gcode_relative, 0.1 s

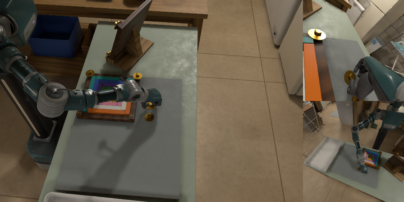R 650 -113 25, 0 -1 -100, 74 67 0, 11, tips 18 28 107, 17 66 108, 6 43 74, -10 40 66, -21 39 60. Base. Camera 750 -902 1144, -7 59 -81, 99 12 -1

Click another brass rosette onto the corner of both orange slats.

G91 G1 X0.2 Y-0.1 Z-1.5 A0.0 B0.0 C0.0 S5.5
M100 (index) 0.1 -1.2 0.1
